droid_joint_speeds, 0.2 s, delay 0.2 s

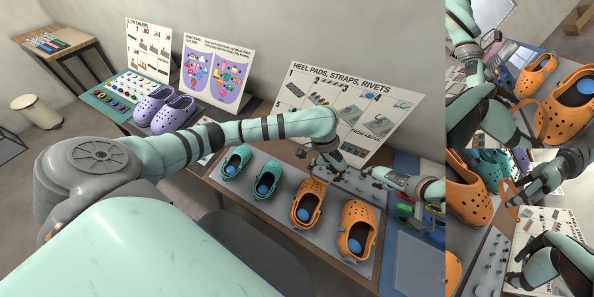R joints 88 72 -109 111 49 -16 24, 500 -209 112, 35 -10 -93, 39 92 5, 11, tips 13 22 105, 13 56 105, 5 37 63. L joints 56 14 -44 87 91 -89 -1, 439 -83 118, 0 0 -100, -1 100 0, 47, tips 12 2 105, 12 -77 105, 6 -38 53. Torso joints 290. Base. Camera 94 42 594, 43 35 -83, 57 -82 -5

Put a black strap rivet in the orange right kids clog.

[0.26, -0.45, -0.51, -0.55, -0.30, 0.86, -0.45, 0.86, 0.000, 0.000, 0.000, 0.000, 0.000, 0.000, 0.000, 0.000, 0.000, 0.12, -0.40, -0.30, 0.03, -0.36, 0.09, 0.51, 0.61, 0.000, 0.000, 0.000, 0.000, 0.000, 0.000, 0.000, 0.000, 0.000, 0.000, 0.000, 0.000, 0.00]
